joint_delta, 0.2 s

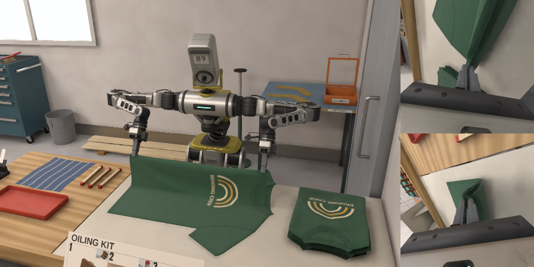R joints 109 80 -107 142 -119 72 -23, 394 -267 960, 57 0 -82, -82 0 -57, 6. L joints 110 97 -106 136 -112 68 -47, 390 354 960, 57 0 -82, -82 0 -57, 4. Torso joints 369. Base. Camera 1726 554 1729, -86 -31 -40, -32 95 -4

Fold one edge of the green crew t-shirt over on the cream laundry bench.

R502500507502483496505502 L502499506498488487505497 B500500500
